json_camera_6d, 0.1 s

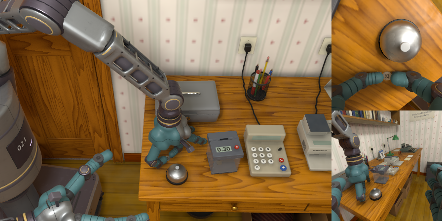R -128 223 990, 87 -31 38, 48 71 -52, 202, tips 0 -119 232, 37 116 235, 0 116 235, -37 116 235. L 9 187 1364, -1 68 74, -75 48 -45, 14, tips 0 23 208, 37 -160 210, 0 -19 211, -37 -164 207. Camera 1134, 1 -68 -74
{"right": {"position": [-0.128, 0.223, 0.990], "rotation": [0.111, -0.636, -0.764, 0.478, 0.708, -0.520], "gripper": 0.202, "thumb": [0.000, -0.119, 0.232], "index": [0.037, 0.116, 0.235], "middle": [0.000, 0.116, 0.235], "ring": [-0.037, 0.116, 0.235]}, "left": {"position": [0.009, 0.187, 1.364], "rotation": [0.657, 0.560, -0.504, -0.753, 0.477, -0.452], "gripper": 0.014, "thumb": [0.000, 0.023, 0.208], "index": [0.037, -0.160, 0.210], "middle": [0.000, -0.019, 0.211], "ring": [-0.037, -0.164, 0.207]}}

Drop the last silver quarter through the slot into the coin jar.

{"right": {"position": [-0.128, 0.224, 0.990], "rotation": [0.111, -0.636, -0.764, 0.478, 0.708, -0.520], "gripper": 0.202, "thumb": [0.000, -0.119, 0.232], "index": [0.037, 0.116, 0.235], "middle": [0.000, 0.116, 0.235], "ring": [-0.037, 0.116, 0.235]}, "left": {"position": [0.008, 0.188, 1.364], "rotation": [0.658, 0.561, -0.503, -0.753, 0.476, -0.454], "gripper": 0.012, "thumb": [0.000, 0.023, 0.207], "index": [0.037, -0.160, 0.210], "middle": [0.000, -0.016, 0.209], "ring": [-0.037, -0.160, 0.210]}}
